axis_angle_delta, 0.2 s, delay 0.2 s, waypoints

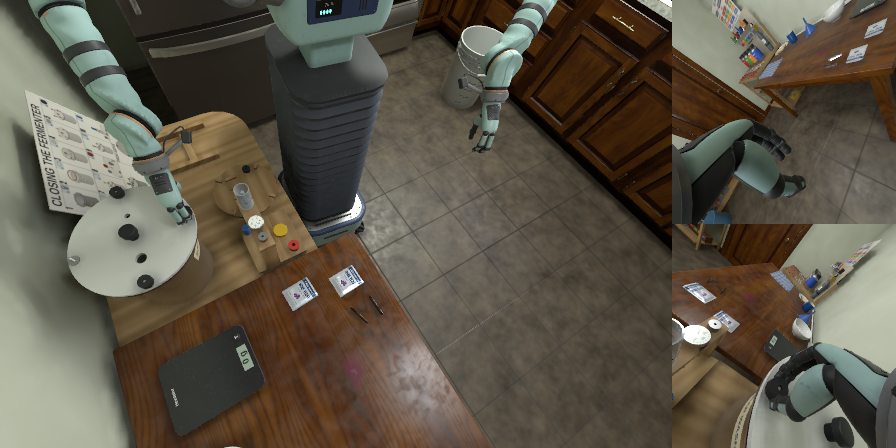R 371 -499 236, -1 0 -100, 100 -3 -1, 17, tips 7 24 103, 19 53 104, 6 53 105. L 411 288 222, 0 0 -100, -97 26 0, 32, tips 13 -17 104, 17 -61 105, 3 -62 105. Base. Camera 788 -346 868, -38 23 -90, 38 92 7

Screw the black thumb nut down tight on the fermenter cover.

right position: 0.0 -0.1 0.1; rotation: 0.00 0.00 -1.00 31.7; gripper: 0.1; thumb: 1.4 4.4 -2.8; index: -0.2 -2.8 -1.6; middle: -0.2 -1.7 -0.8
left position: 0.0 0.0 0.1; rotation: -0.30 0.91 -0.28 0.1; gripper: 3.3; thumb: 0.0 0.0 -0.1; index: 0.0 0.0 0.0; middle: 0.0 0.0 0.0
base: 0.0 0.0 0.0
